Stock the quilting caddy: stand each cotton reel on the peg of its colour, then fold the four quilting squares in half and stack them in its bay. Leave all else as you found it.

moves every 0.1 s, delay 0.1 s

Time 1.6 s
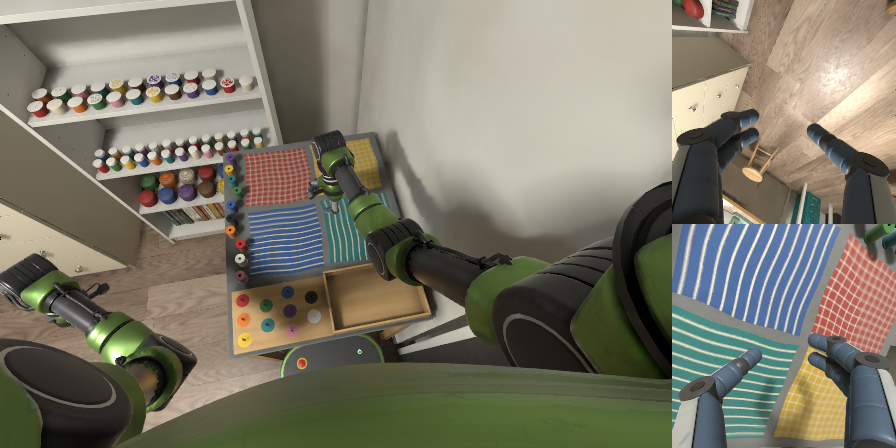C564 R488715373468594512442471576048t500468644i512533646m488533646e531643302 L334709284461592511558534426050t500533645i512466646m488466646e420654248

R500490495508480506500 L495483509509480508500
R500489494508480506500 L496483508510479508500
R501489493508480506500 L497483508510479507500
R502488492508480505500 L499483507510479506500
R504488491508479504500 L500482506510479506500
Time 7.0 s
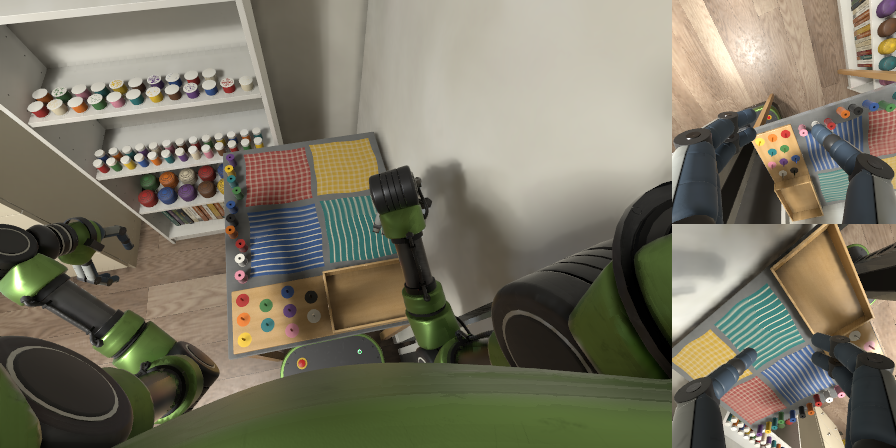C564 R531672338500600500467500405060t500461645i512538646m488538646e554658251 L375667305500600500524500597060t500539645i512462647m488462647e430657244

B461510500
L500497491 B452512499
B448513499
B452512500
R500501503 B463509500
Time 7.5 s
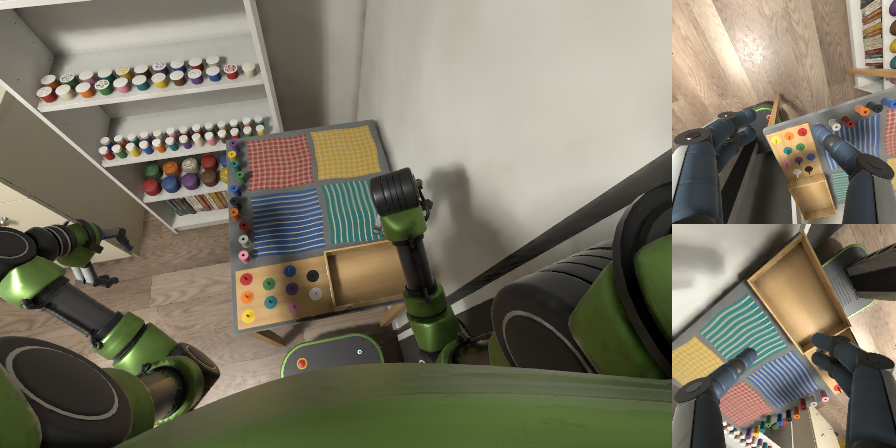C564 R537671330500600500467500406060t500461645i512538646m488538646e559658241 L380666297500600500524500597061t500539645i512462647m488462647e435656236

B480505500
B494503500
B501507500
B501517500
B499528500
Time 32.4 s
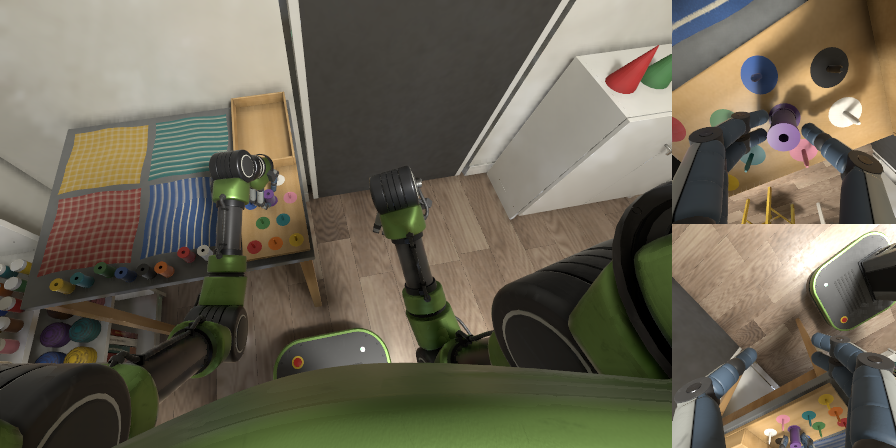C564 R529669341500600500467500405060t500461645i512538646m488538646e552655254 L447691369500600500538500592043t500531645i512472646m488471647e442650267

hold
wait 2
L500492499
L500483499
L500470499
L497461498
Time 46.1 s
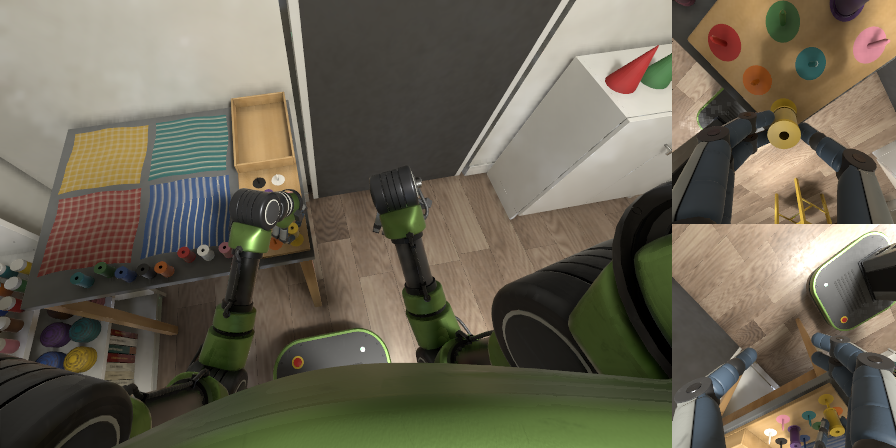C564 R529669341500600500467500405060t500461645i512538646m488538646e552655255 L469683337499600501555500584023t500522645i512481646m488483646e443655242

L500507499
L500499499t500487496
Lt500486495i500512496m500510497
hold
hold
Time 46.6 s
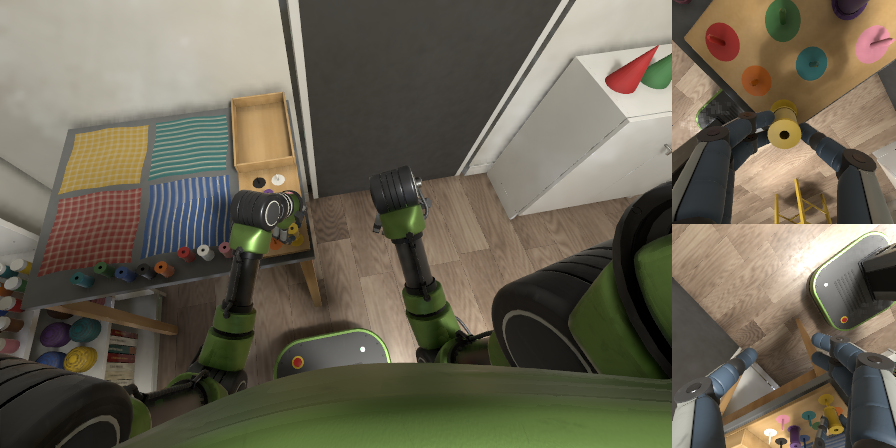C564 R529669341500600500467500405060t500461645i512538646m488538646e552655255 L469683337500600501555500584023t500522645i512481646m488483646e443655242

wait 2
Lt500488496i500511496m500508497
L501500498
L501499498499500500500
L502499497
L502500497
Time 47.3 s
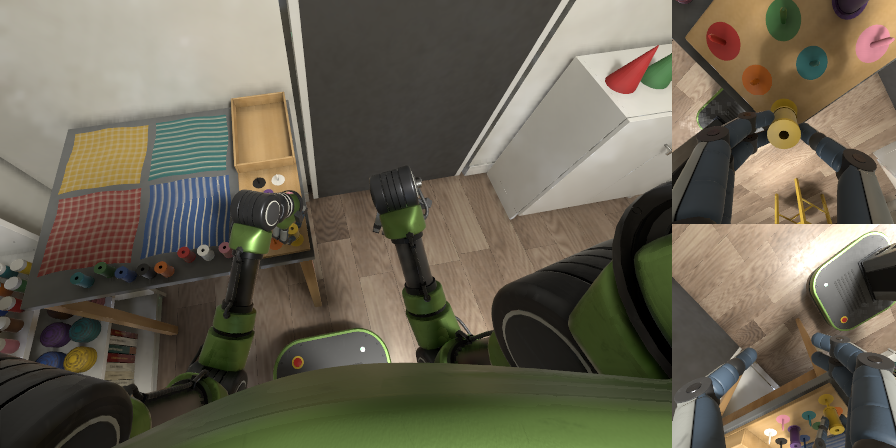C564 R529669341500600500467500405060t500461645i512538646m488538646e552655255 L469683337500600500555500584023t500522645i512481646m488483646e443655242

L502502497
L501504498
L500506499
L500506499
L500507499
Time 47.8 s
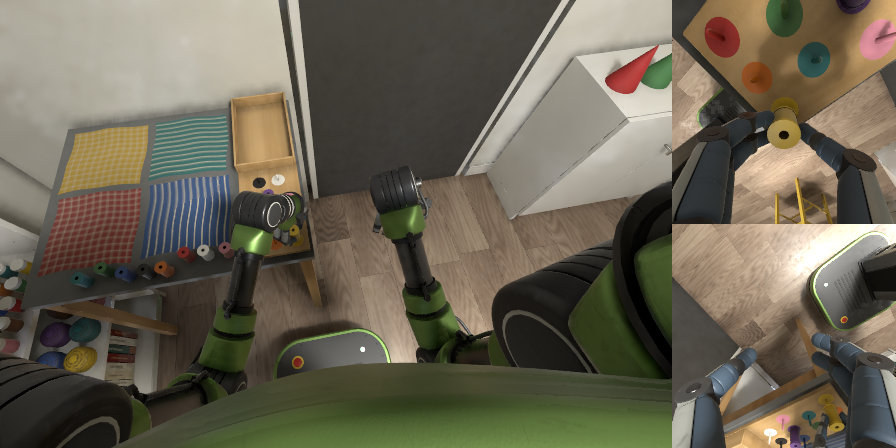C564 R529669341500600500467500405060t500461645i512538646m488538646e552655255 L469685337500600500555500584023t500522645i512481646m488483646e443655242

L500506499
L500507499
L500506499
L500507499
L500507499
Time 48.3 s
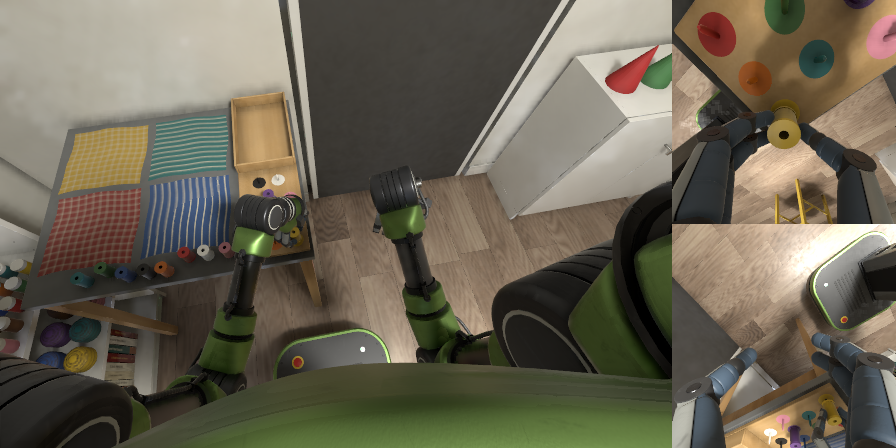C564 R529669341500600500467500405060t500461645i512538646m488538646e552655255 L469688336500600500555500584023t500522645i512481646m488483646e442655241

L500507499
L500506500
L500506500
L500505499
L500505499
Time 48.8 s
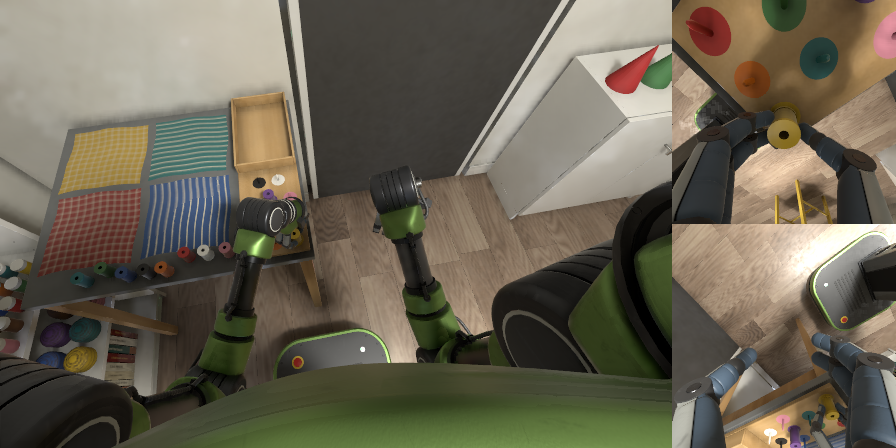C564 R529669341500600500467500405060t500461645i512538646m488538646e552655255 L469690337500600500555500584023t500522645i512481646m488483646e442655240

Lt500487496i500512496m500509497
L500499499t500485495i500513496m500511496
Lt500484494i500514495m500512496
hold
hold
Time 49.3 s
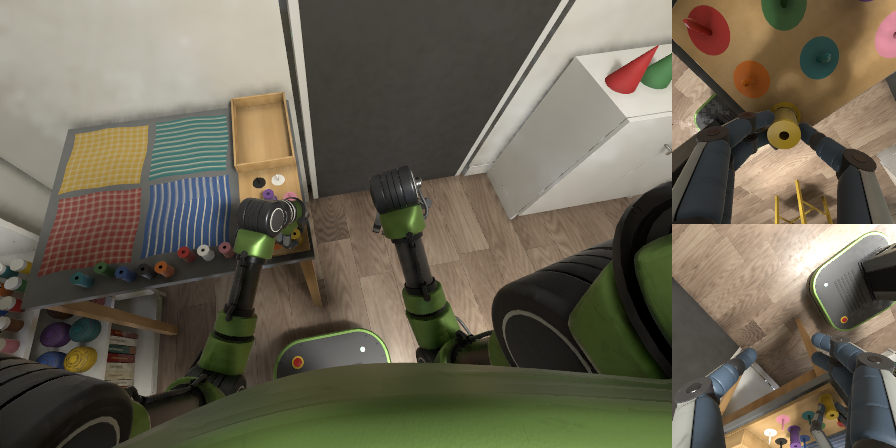C564 R529669342500600500467500405060t500461645i512538646m488538646e552655255 L469691337499600500555500584022t500522644i512481646m488483646e442655240

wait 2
L500500499t500485495i500513496m500511496
Lt500493498i500506498m500505498
Lt500501500i500499500m500499500
Lt500502500i500498500m500498500
Lt500503500i500497500m500497500
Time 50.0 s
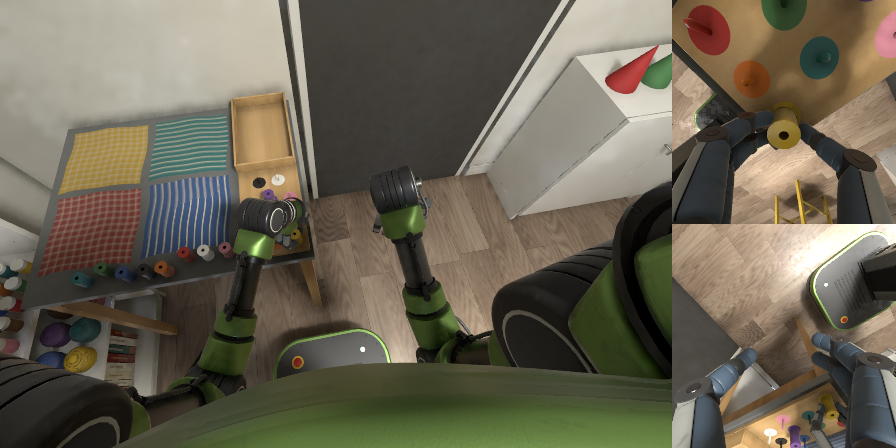C564 R529669341500600500467500405060t500461645i512538646m488538646e552655255 L469691337499600500555500584024t500522645i512480646m488482646e442655240

Lt500503500i500496500m500496500
Lt500510500i500490500m500488500
Lt500511500i500488500m500486500
Lt500508500
Lt500504501
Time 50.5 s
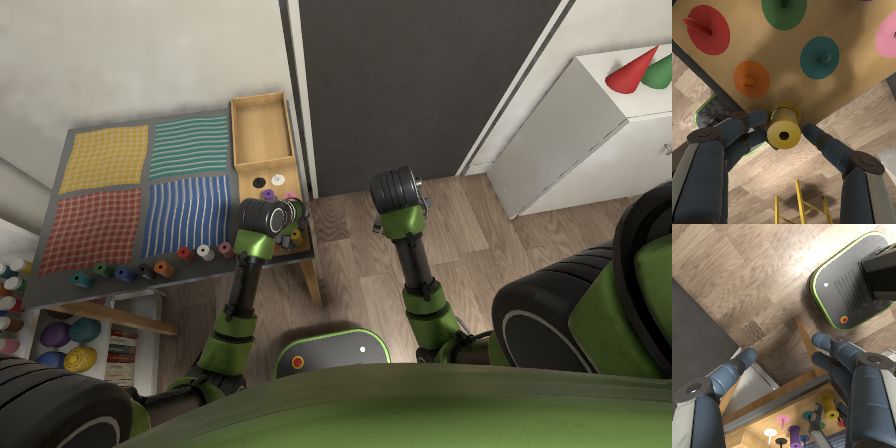C564 R529669341500600500467500405060t500461645i512538646m488538646e552655255 L469691336500600500555501584043t500531645i512472646m488472646e442655240

hold
hold
L500492499
L500483499
L499470499
L496461499
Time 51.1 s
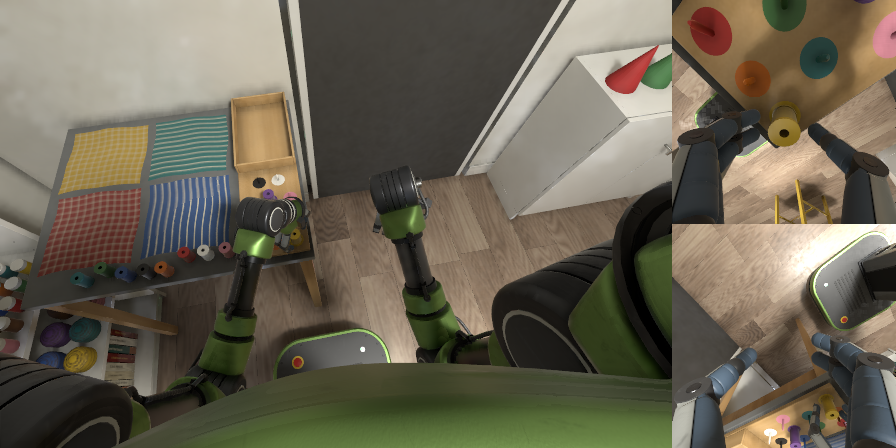C564 R529669341500600500467500405060t500461645i512538646m488538646e552655255 L469689336500600500555501584053t500536646i512466646m488466646e442655240

L484461496500499500500
L468468492500497500500
L452479489500496500500
L442490486500494500500
L437496485500494500500
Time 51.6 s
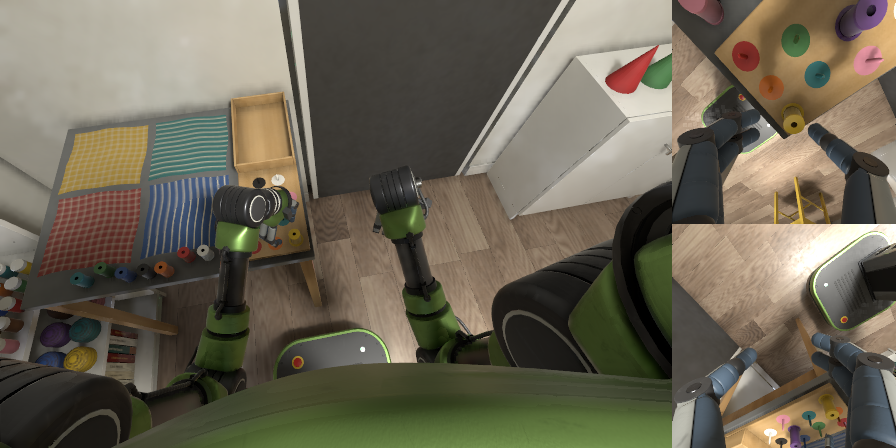C564 R529669341500600500467500405060t500461645i512538646m488538646e552655255 L461676335500600500553500585053t500535646i512466646m488466646e442655241

L435499485500494500500
L435500485500494500500
L435500485499493500500
L435500485499493501500
L435500485500493501500
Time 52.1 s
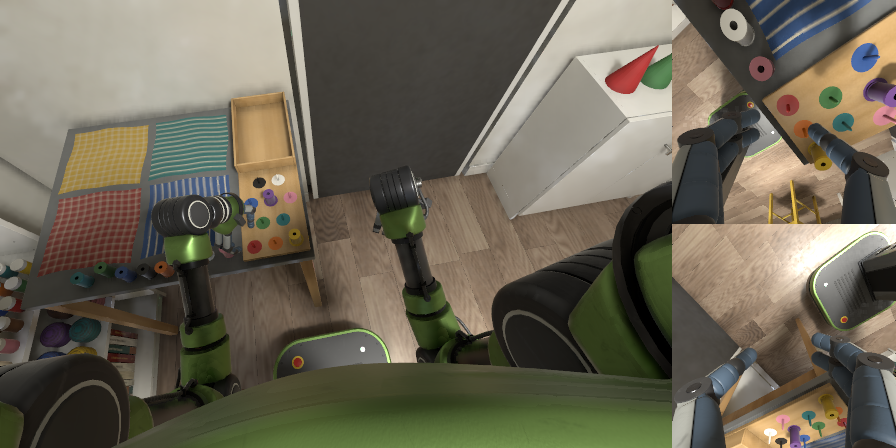C564 R529669341500600500467500405060t500461645i512538646m488538646e552655255 L435675329501600500545499589053t500535646i512466646m488466646e442655236

L435500485500494501500
L435500485500494501500
L434500485500494501500
L434499485500493501500
L435499485500493501500
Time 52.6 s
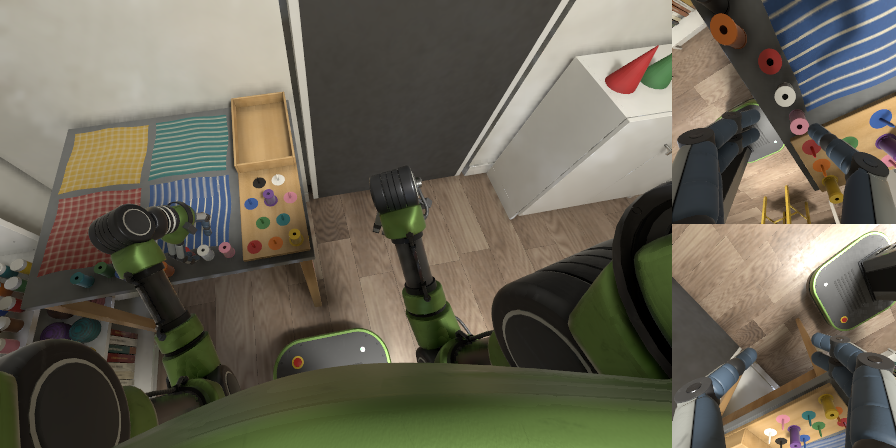C564 R529669341500600500467500405060t500461645i512538646m488538646e552655255 L406675323501600500536500593053t500535646i512466646m488466646e440655240

L435500485500493501500
L435500485500494500500
L435500485500493500500
L435499485500493500500
L435499485499493501500
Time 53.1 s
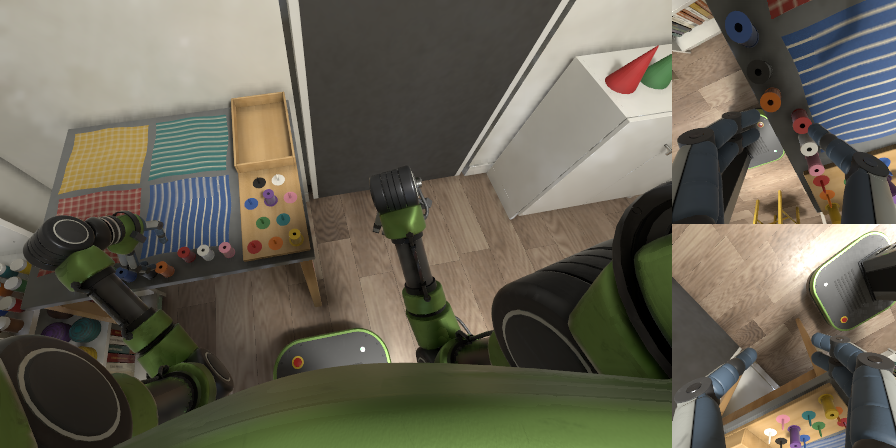C564 R529669341500600500467500405060t500461645i512538646m488538646e552655255 L382675317501600500528499596053t500535646i512466646m488466646e434654246

L435499485499494501500
L435499485500494501500
L435500485500494501500
L435500485500493501500
L437499485500492501500
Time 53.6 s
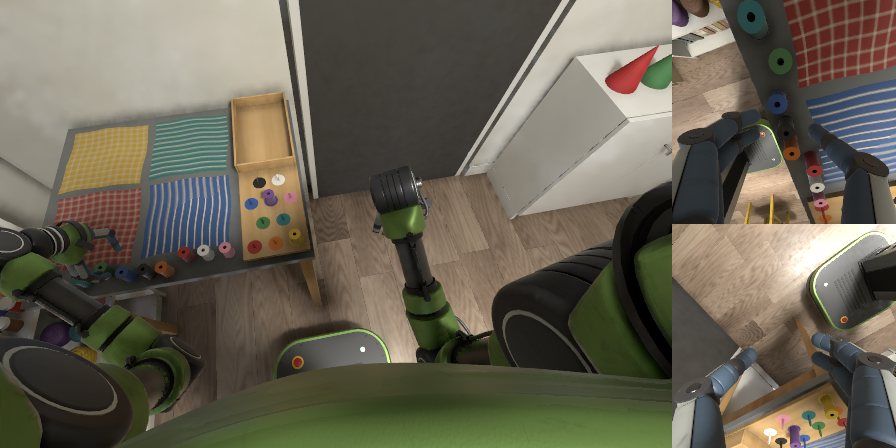C564 R529669341500600500467500405060t500461645i512538646m488538646e552655255 L356675312501600500519500598053t500535646i512466646m488466646e420651252

L439500486500492501500
L447505487500494501500
L456512489
L472517493
L485519496
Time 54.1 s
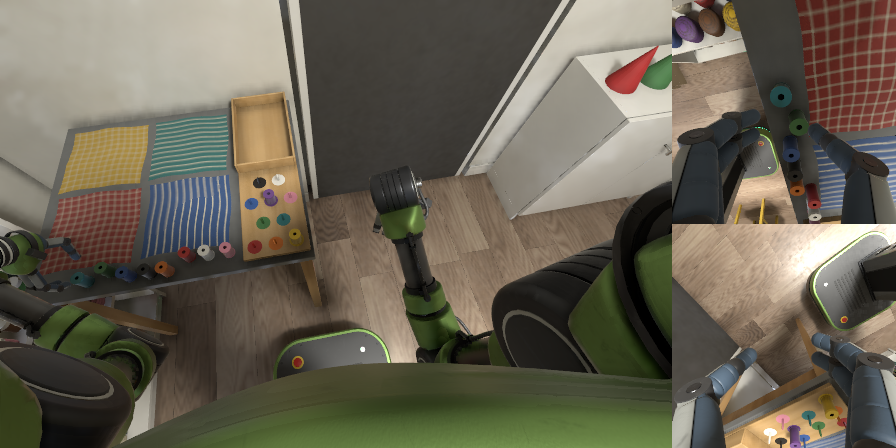C564 R529669341500600500467500405060t500461645i512538646m488538646e553655255 L332677306501600500510500599053t500535646i512466646m488466646e406646255

L496514498
L500507499
hold
hold
hold
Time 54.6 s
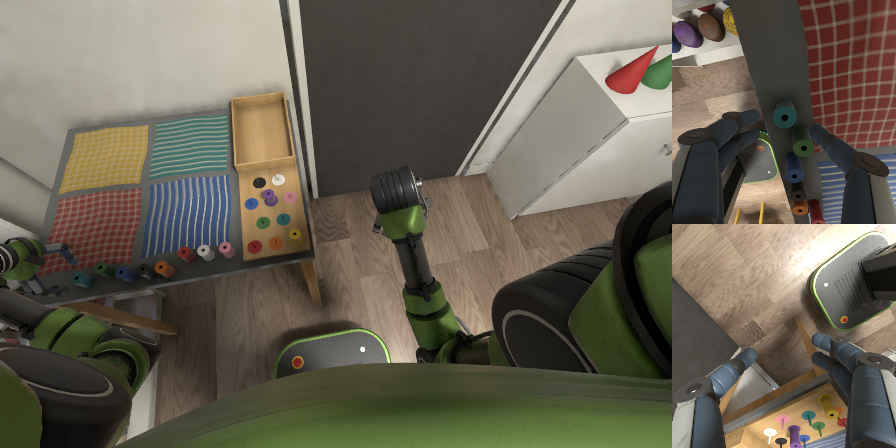C564 R530669341500600500467500405060t500461645i512538646m488538646e552655255 L328683305500600500510500600053t500535646i512466646m488466646e404645254

hold
hold
L502499500
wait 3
L502505499500499500500
L502512500
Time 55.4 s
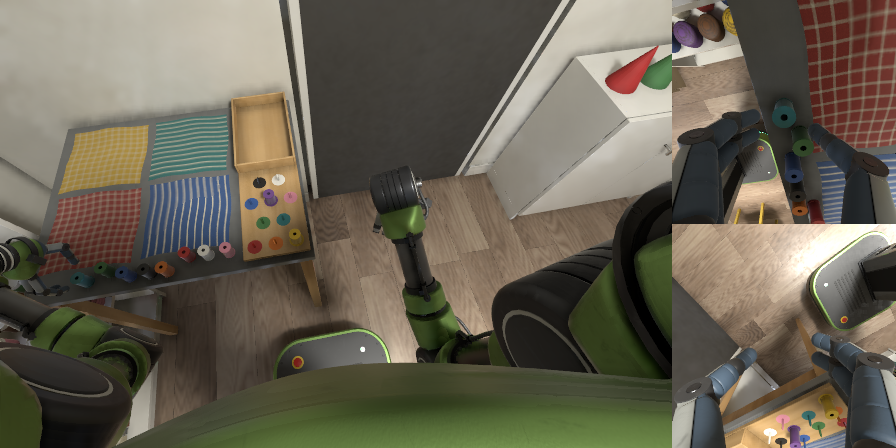C564 R529669341500600500467500405060t500461645i512538646m488538646e552655255 L329683306500600500510500600053t500535646i512466646m488466646e404646254

L502519500
L502521500
L501522499
L501520499
L501514499
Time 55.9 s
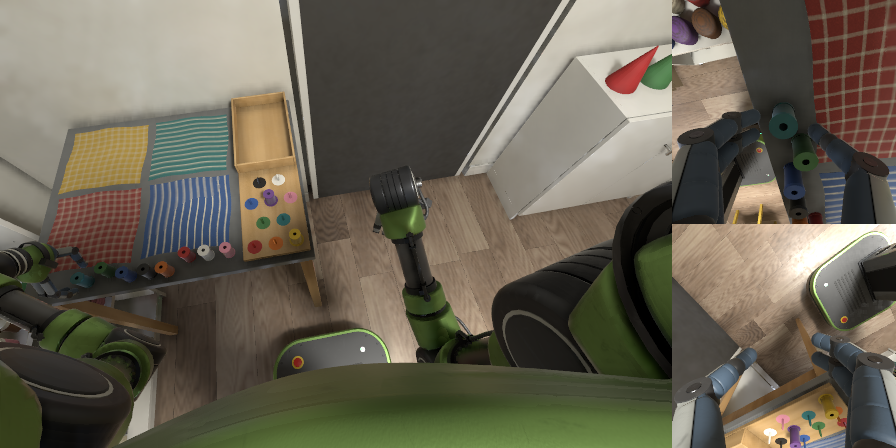C564 R529669341500600500467500405060t500461645i512538646m488538646e552655255 L329691306500600500509500600053t500535646i512466646m488466646e405646254

hold
hold
Lt500496500i500504500m500504500
Lt500495500i500505500m500505500
Lt500495500
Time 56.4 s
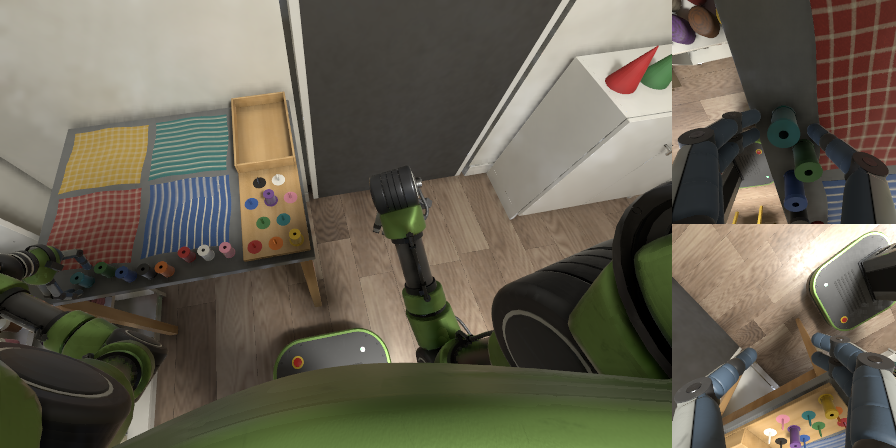C564 R529669341500600500467500405060t500461645i512538646m488538646e552655255 L329694306500600500509500600050t500534646i512467646m488467646e406646254

Lt500495500i500505500m500505500
Lt500494500i500504500m500505500
Li500504500
Lt500494500i500504500m500505500
Lt500494500i500504500m500504500
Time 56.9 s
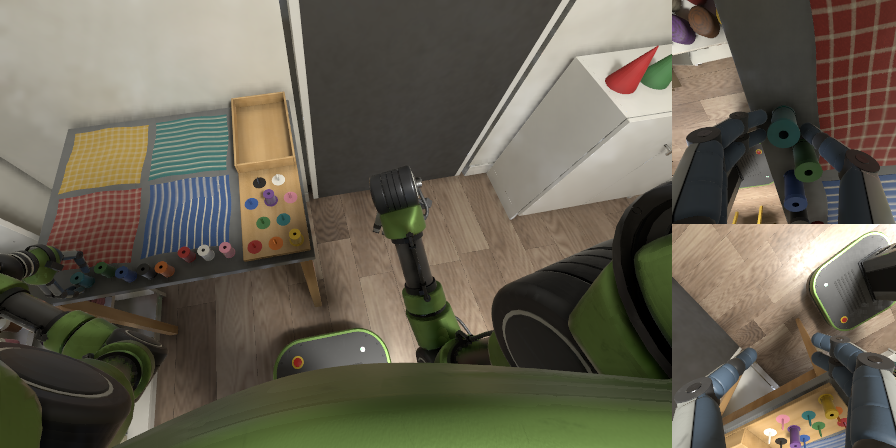C564 R529669341500600500467500405060t500461645i512538646m488538646e552655255 L329694306500600500509500600035t500526646i512474646m488474646e406646254

Lt500494500i500504500m500504500
Lt500494499i500504500m500504500
Lt500494499i500504500m500504500
Lt500499499i500500501m500500501
Lt500492497i500505498m500505498
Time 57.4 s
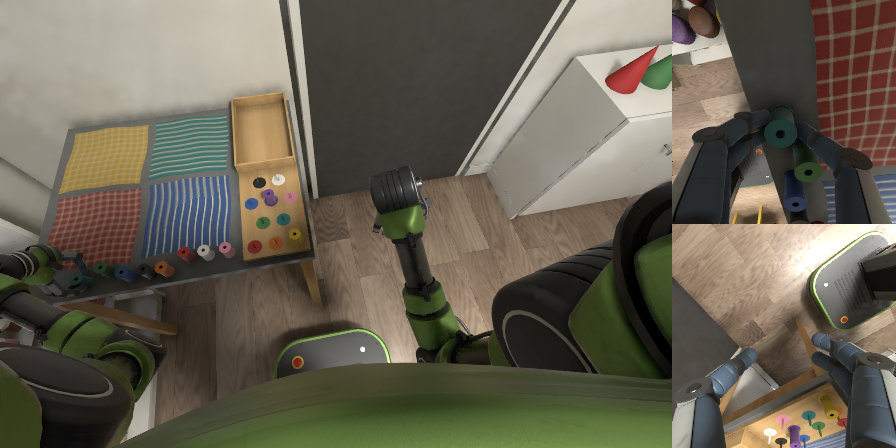C564 R529669341500600500467500405060t500461645i512538646m488538646e552655255 L329694306500600500509500600025t500520646i512477647m488478647e406646254

Lt500486494i500511496m500511496
Lt500481492i500516494m500515494
Lt500485494i500513496m500512496
Lt500489497i500511497m500509498
Lm500508498
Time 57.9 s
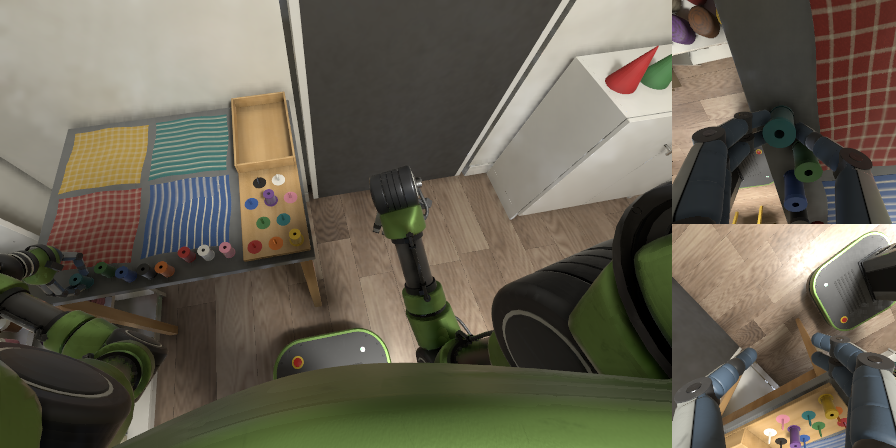C564 R529669341500600500467500405060t500461645i512538646m488538646e552655255 L329694306500600500509500600023t500518644i512477646m488479646e406646254

hold
Lt500488496
hold
L501495499
L501488499
L500477500
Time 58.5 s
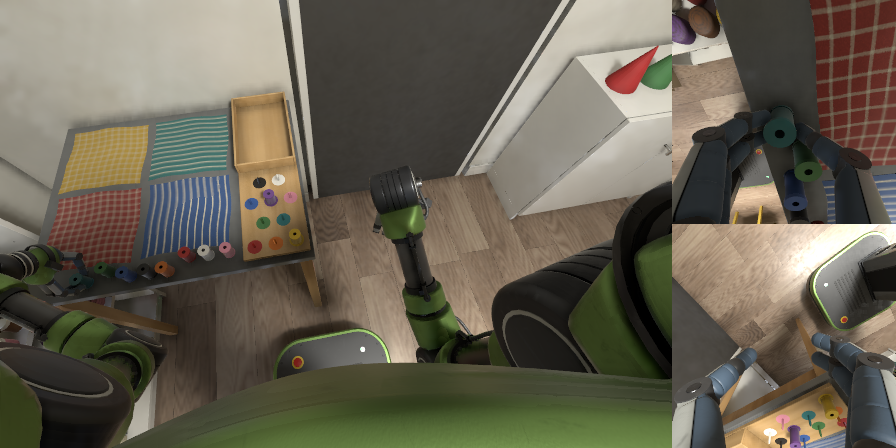C564 R529669341500600500467500405060t500461645i512538646m488538646e552655255 L329693306500600500509500600023t500518645i512477646m488479646e406646254

L500466500
L505457501
L514453504
L528460509500501500500
L543474514500503500500i500512496m500509497
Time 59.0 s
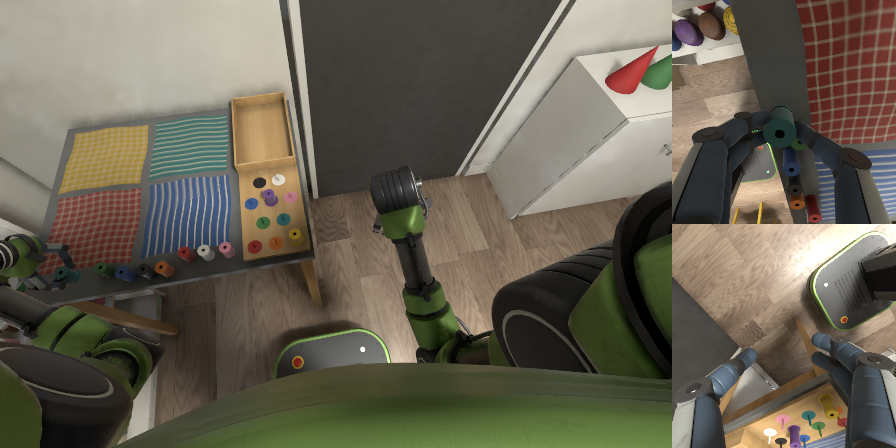C564 R529669341500600500467500405060t500461645i512538646m488538646e553655255 L331679307500600500509500600023t500518645i512477646m488479646e405646255

L555488518500505500500t500486495i500513496m500511497
L560495520500505500500t500484493i500515495m500512496
L562498521500505500500t500486494i500514495m500511496
L562499521500505500500t500489496i500511496m500508497
L562499521500505499500
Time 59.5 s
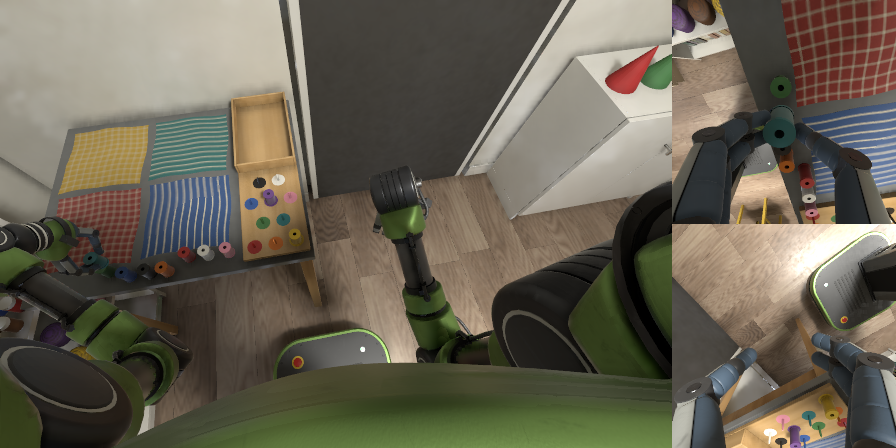C564 R529669341500600500467500405060t500461645i512538646m488538646e552655255 L352674315499600500515500599022t500518644i512478646m488480646e416650254

L562499521500505499500
L562499521500504499500
L562499520501504500500
L562499520501505500500
L562499520501505500500
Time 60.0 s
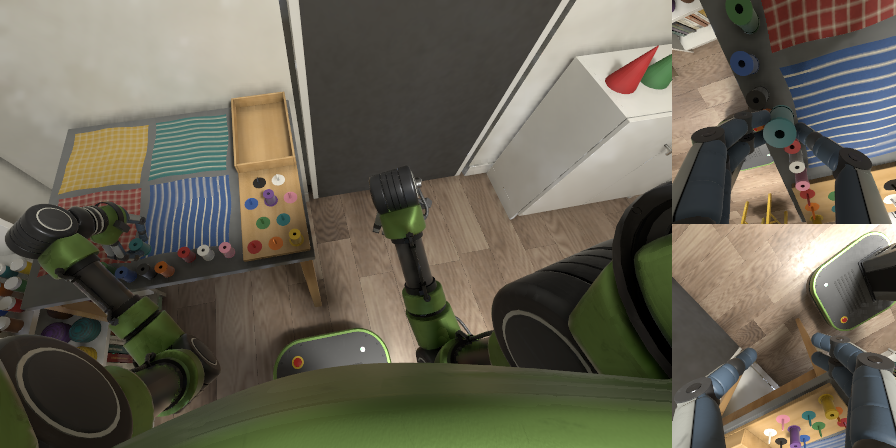C564 R529669341500600500467500405060t500461645i512538646m488538646e552655255 L377674324499600500521500598023t500518645i512477646m488480646e428653251

L562499521500505499500
L562500521500505499500
L562500521500505499500
L562500520500505500500
L562499520501504500500
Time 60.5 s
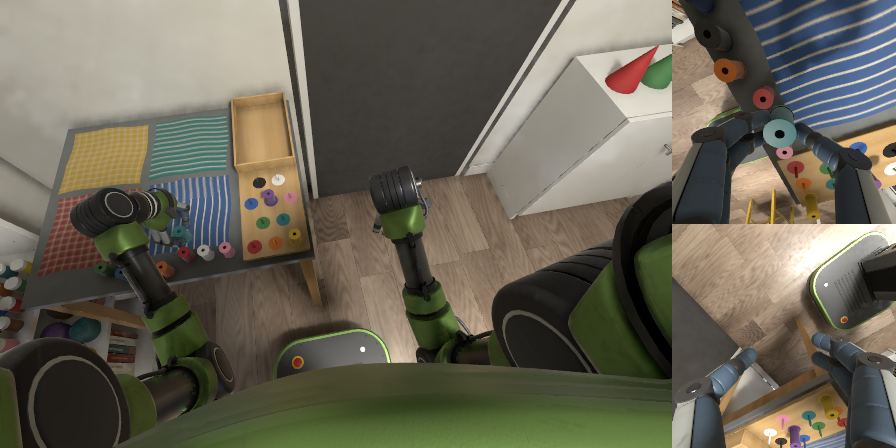C564 R529669341500600500467500405060t500461645i512538646m488538646e552655255 L402674333500600500528501596023t500518645i512477646m488480646e436654248

L562499521501504500500
L561499521501505499500t500487496i500513496m500510497
L561499521500505499500t500489497i500512497m500509498
L561499521500505499500m500508498
L562499521500505499500t500489496
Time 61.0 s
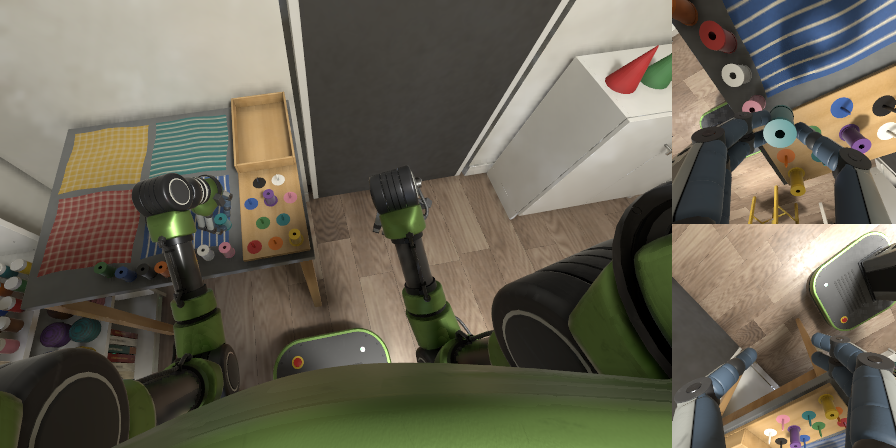C564 R529669341500600500467500405060t500461645i512538646m488538646e552655255 L426674342499600500534501594023t500518645i512478646m488480646e439655249

L562499520501505499500t500488495i500512496m500509497
L562499520501505500500t500486494i500514495m500510496
L558501519501504500500t500488495i500512496m500509497
L551504517500504500500t500489496m500508497
L538510512500503499500t500487496i500513496m500509497
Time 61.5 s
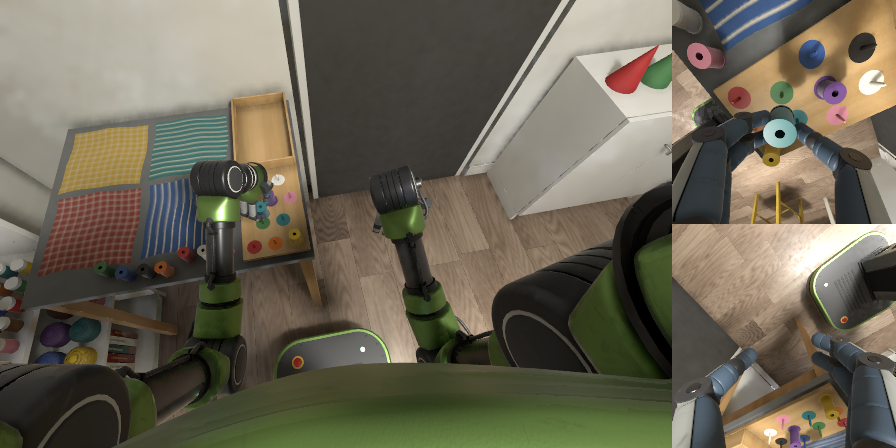C564 R529669341500600500467500405060t500461645i512538646m488538646e552655255 L451674350499600500540500592022t500518645i512478646m488480646e442654255

L523515507t500489497i500511497m500508498
L510516502
Lt500489496
hold
L500501499
